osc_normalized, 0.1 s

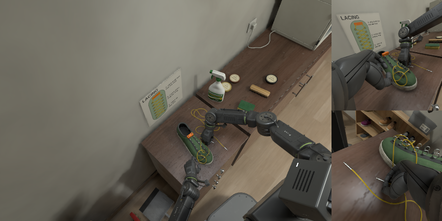R 518 -97 2, -16 -18 -97, -27 95 -14, 0, tips 15 32 91, 16 44 92, 6 37 62, -8 34 55, -18 33 50. L 435 80 134, 10 -59 -80, -92 24 -30, 5, tips 15 -27 91, 15 -52 92, 5 -36 62, -8 -34 55, -18 -33 50. Base. Camera 193 322 1295, 46 -22 -86, -59 -80 -10

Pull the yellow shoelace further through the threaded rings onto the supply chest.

[-0.002, 0.001, 0.042, 0.000, 0.000, 0.000, 0.99, -0.002, -0.006, 0.000, 0.001, 0.008, 0.003, 0.000, 0.000, 0.000, 0.000, 0.000, 0.000, 0.000, 0.000, -0.006, 0.000, 0.000, 0.000, 0.000, 0.000, 0.000, 0.87, 0.000, 0.000, 0.000, 0.000, 0.000, 0.000, 0.000, 0.000, 0.000, 0.000, 0.000, 0.000, 0.000, 0.000, 0.000, 0.000, 0.000, 0.000]
